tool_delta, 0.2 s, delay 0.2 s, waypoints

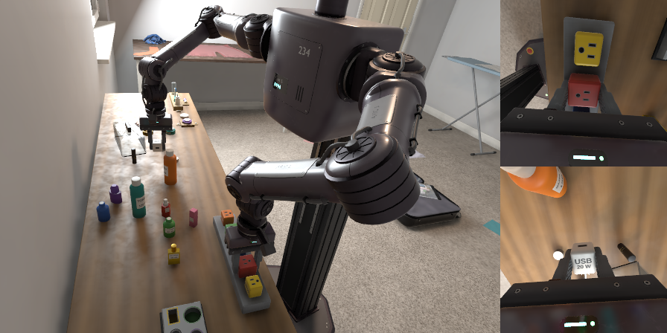R -286 591 1050, 0 100 -2, -97 0 -23, 33. L 57 632 549, 0 100 -1, -95 0 -31, 45. Base. Camera 1480, 6 52 85, 99 -11 0

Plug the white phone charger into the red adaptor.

R545491447504513494467 L500501505500498500513 B500500500
